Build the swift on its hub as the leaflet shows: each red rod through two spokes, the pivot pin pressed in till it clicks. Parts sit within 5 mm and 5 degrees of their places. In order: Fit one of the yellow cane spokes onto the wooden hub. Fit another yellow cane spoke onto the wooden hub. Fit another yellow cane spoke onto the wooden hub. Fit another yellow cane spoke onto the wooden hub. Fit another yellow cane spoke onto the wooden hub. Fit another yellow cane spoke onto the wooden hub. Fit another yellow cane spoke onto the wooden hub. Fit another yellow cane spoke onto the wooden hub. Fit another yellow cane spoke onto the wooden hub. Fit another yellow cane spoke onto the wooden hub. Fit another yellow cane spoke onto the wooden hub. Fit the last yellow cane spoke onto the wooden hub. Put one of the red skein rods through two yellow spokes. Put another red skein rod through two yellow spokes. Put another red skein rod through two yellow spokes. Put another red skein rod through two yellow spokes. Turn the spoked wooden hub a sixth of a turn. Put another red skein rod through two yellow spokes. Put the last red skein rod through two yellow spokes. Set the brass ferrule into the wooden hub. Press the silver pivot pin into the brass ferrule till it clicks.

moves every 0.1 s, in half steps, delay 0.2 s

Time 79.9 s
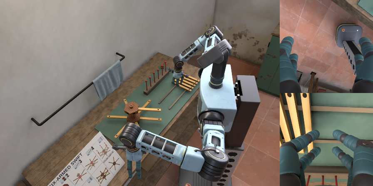C547 R545824573500600499438499422022t519481631i519519631m481519631r481481631e603718574 L473729363500600500518500598112t519566631i519434631m481434631r481566631e543689337

R524536525
R512518510
hold
R503500500502500501500
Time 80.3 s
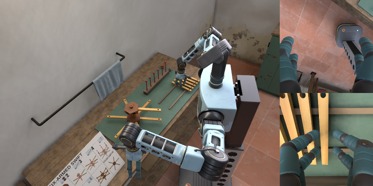C547 R552833580500600499435500424022t519481631i519519631m481519631r481481631e601720575 L473729363500600500518500598112t519566631i519434631m481434631r481566631e543689337

hold
hold
hold
hold
hold
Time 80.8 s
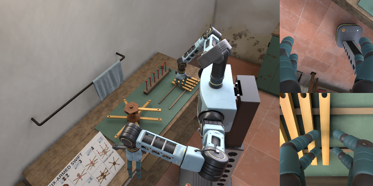C547 R552834581500600500435500424022t519481631i519519631m481519631r481481631e601720575 L473729363500600500518500598112t519566631i519434631m481434631r481566631e543689337

R503498497
R501498496
hold
hold
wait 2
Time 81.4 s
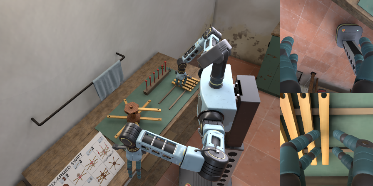C547 R552834580500600500435500424022t519481631i519519631m481519631r481481631e601720575 L473729363500600500518500598112t519566631i519434631m481434631r481566631e543689337

R503514500
R504528498
R504534498
R500532497t500504500i500495500m500495500r500505500
R498524496
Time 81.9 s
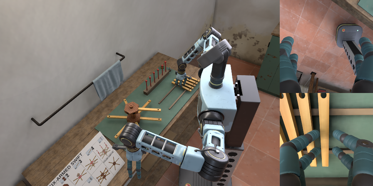C547 R552836580500600500435500424022t519481631i519519631m481519631r481481631e600721575 L473729363500600500518500598112t519566631i519434631m481434631r481566631e543689337

R496516492t500504500
R496510492t500508497i500486495m500487495r500513495
R499502494t500517492i500474486m500474486r500526486
R498482496t500522488i500468480m500468480r500533480
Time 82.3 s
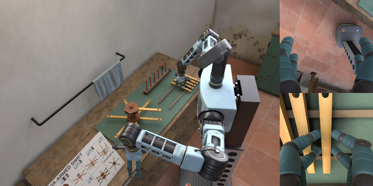C547 R551840580500600500435500424016t519484631i519516631m481516631r481484631e597724576 L473729363500600500518500598112t519566631i519434631m481434631r481566631e543689337

R497460495t500520490i500469482m500470482r500531482
R489434491500496500500t500521489i500468479m500468480r500533480e537474489
R480418483500490500500i500467479e533472488
R460420470500476500500e522484492
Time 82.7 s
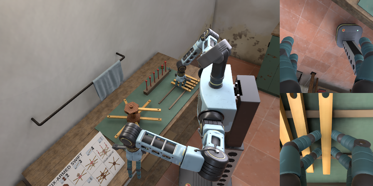C547 R551838579500600500435500424011t519486630i519514630m481514630r481486630e598723576 L472729363500600500518500598112t519566631i519434631m481434631r481566631e543689337

R441432459500464500500
R423442452500454500500
R417448450500450500500
R417450450500448500500
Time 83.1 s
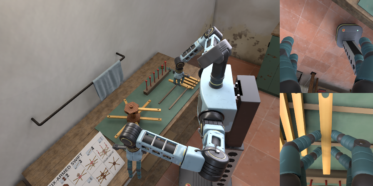C547 R545826575500600500444500417011t519486630i519513630m481514630r481486630e602720574 L473729363500600500518500598112t519566631i519434631m481434631r481566631e543689337

R417450447499448502500
R418452448499448502500
R418454448500448500500
R417458447500448500500
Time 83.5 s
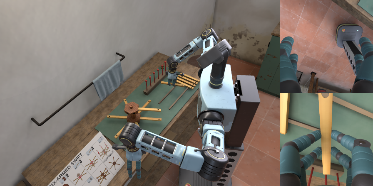C547 R531817567500600500470500404011t519486630i519513630m481514630r481486630e596723576 L472729363500600500518500598112t519566631i519434631m481434631r481566631e543689337

R415462449500450500500
R415468449500450500500
R417472447499450502500
R417476447499448502500
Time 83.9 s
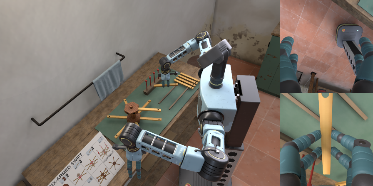C547 R517810558500600500500500400011t519486630i519513630m481514630r481486630e586729577 L473729363500600500518500598112t519566631i519434631m481434631r481566631e543689337

R417480447499448502500e412526487
R417484447502448501500
R417488447502448501500
R417490447502450501500
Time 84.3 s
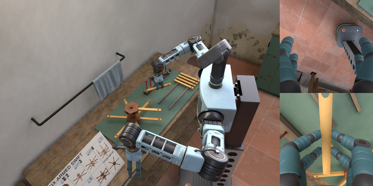C547 R503806550500600499529499404011t519486630i519513630m481514630r481486630e573735576 L473729363500600500518500598112t519566631i519434631m481434631r481566631e543689337

R419492447499450502500
R424494445499450502500
R432496444500450503500
R447498451500458503500
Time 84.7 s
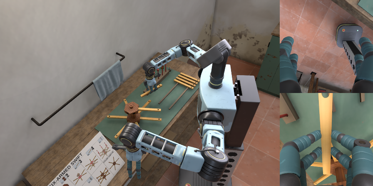C547 R489805541501600500555500417011t519486630i519513630m481514630r481486630e558739572 L472729363500600500518500598112t519566631i519434631m481434631r481566631e543689337

R463500460502468501500
R481500476500480500500
hold
R500498497499496502500
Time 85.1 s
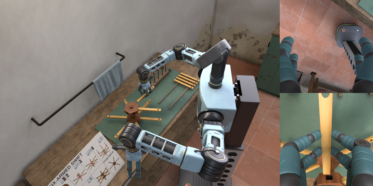C547 R479805533500600500574500433011t519486630i519513630m481514630r481486630e547741566 L472729363500600500518500598112t519566631i519434631m481434631r481566631e543689337

hold
hold
hold
hold
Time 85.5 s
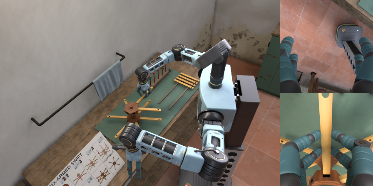C547 R477805531500600500578500437011t519486630i519513630m481514630r481486630e545741565 L473729363500600500518500598112t519566631i519434631m481434631r481566631e543689337

hold
R503500503
hold
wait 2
R498498496
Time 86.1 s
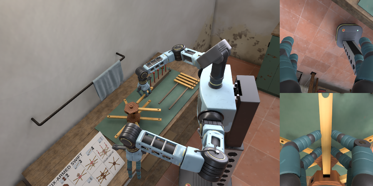C547 R477805531500600500577500437011t519486630i519513630m481514630r481486630e546741566 L473729363500600500518500598112t519566631i519434631m481434631r481566631e543689337

R492498491
R489498485
R488498483
R485498477
R482498475
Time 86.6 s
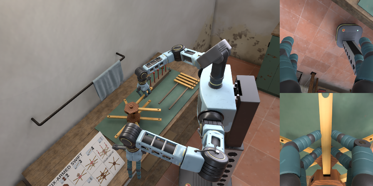C547 R476805530500600500577500437011t519486630i519513630m481514630r481486630e544741565 L473729363500600500518500598112t519566631i519434631m481434631r481566631e543689337

R480498473500500500500
R482498475500502500500
R492500475500510500500
R506500477500518500500
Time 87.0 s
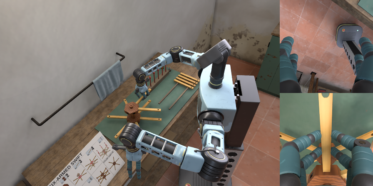C547 R473805526500600500577499437011t519486630i519513630m481514630r481486630e541742562 L473729363500600500518500598112t519566631i519434631m481434631r481566631e543689337

R519500474500530500500
R527498470499538502500
R531498466499544502500
R530498463500546500500e502500501
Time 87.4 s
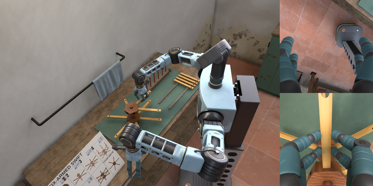C547 R473805522501600500572499430011t519486630i519513630m481514630r481486630e539743560 L472729363500600500518500598112t519566631i519434631m481434631r481566631e543689337

R527498460500546500500
R523498459500546500500
R521498458499546502500
R519498458497546500500
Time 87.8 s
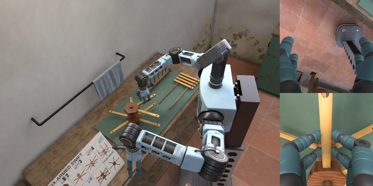C547 R477805516500600500551500414011t519486630i519513630m481514630r481486630e540743561 L473729363500600500518500598112t519566631i519434631m481434631r481566631e543689337

R516500456498546499500
R513500456498546499500
R510498454500546500500
R507498454500546500500
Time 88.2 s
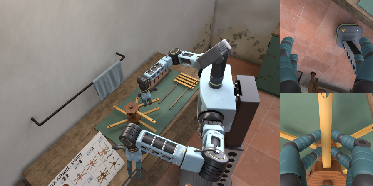C547 R480805510500600499527499404011t519486630i519513630m481514630r481486630e539745559 L473729363500600500518500598112t519566631i519434631m481434631r481566631e543689337

R504498454500546500500
R502500457500546500500
R499500460499540502500
R497498469499532502500
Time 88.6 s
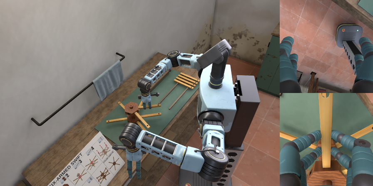C547 R481804502500600500501500400011t519486630i519513630m481514630r481486630e536747556 L473729363500600500518500598112t519566631i519434631m481434631r481566631e543689337

R498498483
R500498497500504500500t500516493i500474485m500474486r500526486
Rt500505498i500490496m500491496r500510496
Rt500499500i500501500m500501500r500499500
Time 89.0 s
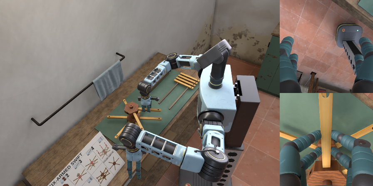C547 R481805496500600499481499402011t519486630i519513630m481514630r481486630e534748553 L472729362500600500518500598112t519566631i519434631m481434631r481566631e543689337

Rt500497500i500503500m500503500r500497500
Rt500497500i500503500m500503500r500497500
Ri500502500
hold
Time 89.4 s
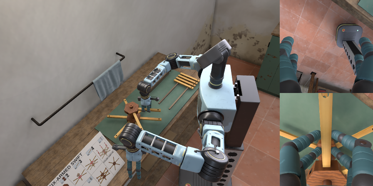C547 R481804497500600499482499402016t519484630i519516631m481516630r481484631e533748553 L473729362500600500518500598112t519566631i519434631m481434631r481566631e543689337

Rt500499500i500503500m500503500r500498500
Rt500498501i500503500r500497500
Rt500498501i500503500
Rt500498501m500502501
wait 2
R502482501t500503499i500496499m500496499r500503499
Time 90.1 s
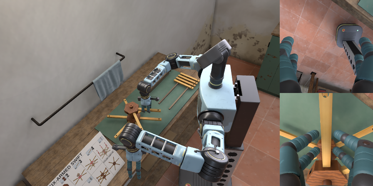C547 R481804497500600499482499402025t519480631i519521631m481521631r481479630e533748553 L472729362500600500518500598112t519566631i519434631m481434631r481566631e543689337

R506464505t500509497i500486496m500486495r500513496
R522452523500504500500t500503499i500495499m500494498r500505499
R543454546500508500500t500498501i500503501m500502501r500498501
R564466573500512500500e563476565
R579482593500514500500r500495502e587474577
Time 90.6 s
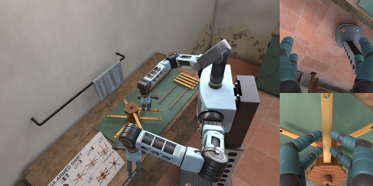C547 R482800497500600499481499402011t519485629i519513629m481513629r481487628e534747554 L472729362500600500518500598112t519566631i519434631m481434631r481566631e543689337

R588496604498516499500m500503501
R593506607500518497500
R594512606500518497500
R594518606501518498500
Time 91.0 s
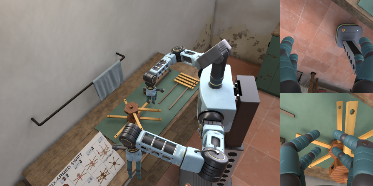C547 R493796511499600499474499403022t519481631i519519631m481519631r481481631e547743566 L473729363500600500518500598112t519566631i519434631m481434631r481566631e543689337

R593526605501518498500
R593532605501518498500
R591536603501518498500
R590538602501518498500
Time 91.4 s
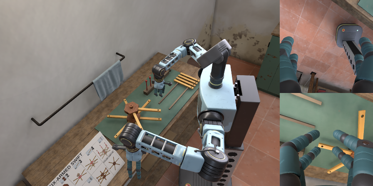C547 R507799528499600499464499407023t519481631i519520631m481519631r481481631e568737575 L473729363500600500518500598112t519566631i519434631m481434631r481566631e543689337

R590540602501518498500
R590540602501518498500
R590540602501518498500
R588540601501518498500
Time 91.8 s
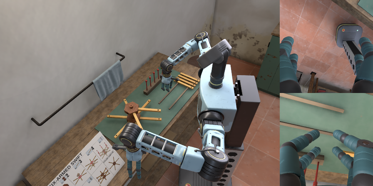C547 R522805545499600499455499411023t519481631i519520631m481519631r481480631e588728577 L473729363500600500518500598112t519566631i519434631m481434631r481566631e543689337

R588540601500518500500e565456478
R588542601500518500500
R585550598502516501500
R582562593503516500500
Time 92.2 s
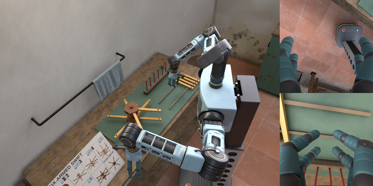C547 R536812562500600499446499416023t519481631i519520631m481519631r481480631e601718574 L473729363500600500518500598112t519566631i519434631m481434631r481566631e543689337

R575576585503514500500
R569584577501512498500
R554576560
R541560544
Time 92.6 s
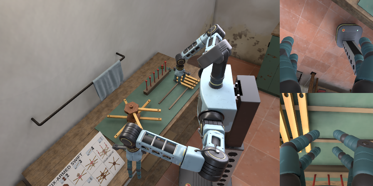C547 R550822578499600499438499421023t519481631i519520631m481519631r481480631e605715572 L473729363500600500518500598112t519566631i519434631m481434631r481566631e543689337

R524536525503502500500
hold
hold
hold
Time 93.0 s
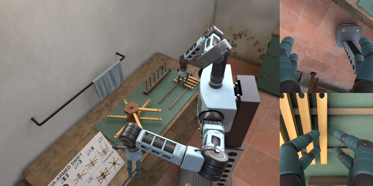C547 R557833586500600499436499423023t519481631i519520631m481519631r481480631e603718574 L473729363500600500518500598112t519566631i519434631m481434631r481566631e543689337

hold
hold
hold
hold
R501498496
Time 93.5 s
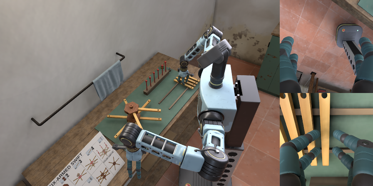C547 R557834587500600500436500423023t519481631i519520631m481519631r481480631e602718574 L473729363500600500518500598112t519566631i519434631m481434631r481566631e543689337

hold
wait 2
R503514500
R503528500499502502500
R503534500
